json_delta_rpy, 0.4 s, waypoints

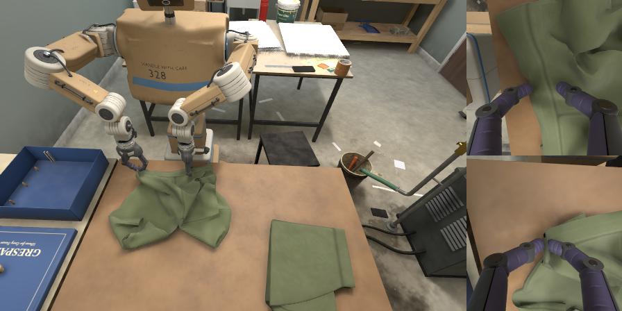R 363 -141 862, 0 1 -100, 0 100 1, 0, tips 0 -7 143, 0 9 143. L 333 67 833, 0 0 -100, 100 7 0, 30, tips 0 24 146, 0 -23 146. Base. Camera 936 232 1630, -66 2 -75, -2 100 4

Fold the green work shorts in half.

{"right": {"position": {"x": 0.0, "y": -0.1, "z": 0.0}, "rotation": {"roll": -0.1, "pitch": 0.0, "yaw": 0.0}, "thumb": {"thumb_x": 0.0, "thumb_y": 20.1, "thumb_z": -11.9}, "index": {"index_x": 0.0, "index_y": -31.0, "index_z": -19.0}}, "left": {"position": {"x": -1.6, "y": 3.6, "z": 21.6}, "rotation": {"roll": 0.1, "pitch": 0.1, "yaw": 5.3}, "grip": 0.31, "thumb": {"thumb_x": 0.0, "thumb_y": 5.5, "thumb_z": 0.2}, "index": {"index_x": 0.0, "index_y": -5.4, "index_z": 0.0}}, "base": {"forward": 0.2, "left": 0.2, "turn_left": 0.0}}
